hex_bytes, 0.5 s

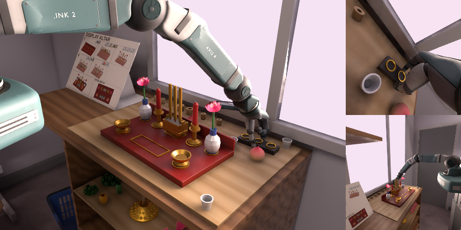R 283 482 843, 15 98 -15, 72 0 70, 24, tips 15 19 124, 15 73 125, 6 43 73. Base. Camera 509, 0 42 91, 100 -1 0

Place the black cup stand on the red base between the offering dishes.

7BE7FE6CF800800800E927FF8377F78047D67F88018017C5800800800
